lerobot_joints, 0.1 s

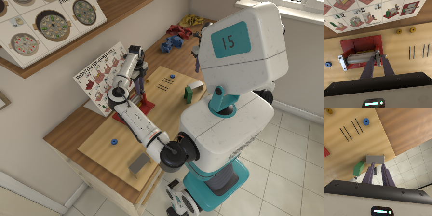R joints -39 136 42 97 -57 80 -133, 461 -294 1049, 0 0 -100, -22 -98 0, 26. L joints 101 12 -95 59 -80 93 -109, 572 80 997, 0 0 -100, 40 -92 0, 28. Torso joints 354. Base. Camera -155 427 1773, 52 -37 -77, -57 -82 0
{"right_j1.pos": -38.8, "right_j2.pos": 135.6, "right_j3.pos": 41.6, "right_j4.pos": 97.0, "right_j5.pos": -56.7, "right_j6.pos": 80.1, "right_j7.pos": -132.9, "right_grip.pos": 21, "left_j1.pos": 100.8, "left_j2.pos": 11.6, "left_j3.pos": -94.7, "left_j4.pos": 58.5, "left_j5.pos": -79.9, "left_j6.pos": 93.4, "left_j7.pos": -109.5, "left_grip.pos": 22, "t1.pos": 354.1, "forward.pos": 0.0, "left.pos": 0.0, "turn_left.pos": 0.0}

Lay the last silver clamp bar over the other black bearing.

{"right_j1.pos": -38.8, "right_j2.pos": 135.6, "right_j3.pos": 41.6, "right_j4.pos": 97.1, "right_j5.pos": -56.7, "right_j6.pos": 80.1, "right_j7.pos": -132.9, "right_grip.pos": 21, "left_j1.pos": 100.8, "left_j2.pos": 11.6, "left_j3.pos": -94.7, "left_j4.pos": 58.6, "left_j5.pos": -79.9, "left_j6.pos": 93.4, "left_j7.pos": -109.5, "left_grip.pos": 22, "t1.pos": 354.1, "forward.pos": 0.0, "left.pos": 0.0, "turn_left.pos": 0.0}
